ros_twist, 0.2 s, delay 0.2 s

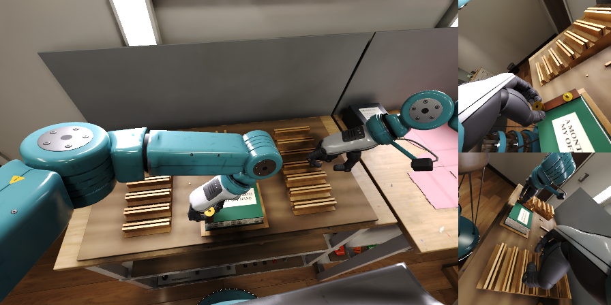R 369 -314 944, 0 0 -100, 41 91 0, 15, tips 17 26 106, 17 68 108, 6 44 75. L 341 -10 890, 0 0 -100, 18 -98 0, 18, tips 15 -30 125, 24 -63 125, 7 -64 126. Base. Head -12 52. Camera 132 -15 1384, 60 -13 -79, -20 -98 0

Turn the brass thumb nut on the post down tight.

right_twist: {linear: {x: 0.000, y: 0.000, z: 0.000}, angular: {x: 0.00, y: 0.00, z: 0.00}}
right_gripper: {position: 0.016}
right_thumb: {thumb_x: 0.000, thumb_y: 0.000, thumb_z: 0.000}
right_index: {index_x: 0.000, index_y: 0.000, index_z: 0.000}
right_middle: {middle_x: 0.000, middle_y: 0.000, middle_z: 0.000}
left_twist: {linear: {x: 0.000, y: 0.002, z: 0.000}, angular: {x: 0.00, y: 0.00, z: 0.42}}
left_gripper: {position: 0.022}
left_thumb: {thumb_x: 0.000, thumb_y: 0.013, thumb_z: 0.002}
left_index: {index_x: 0.001, index_y: -0.010, index_z: 0.002}
left_middle: {middle_x: -0.001, middle_y: -0.012, middle_z: 0.003}
cmd_vel: {linear: {x: 0.000, y: 0.000}, angular: {z: 0.00}}
head: {pan: 0.00, tilt: 0.00}
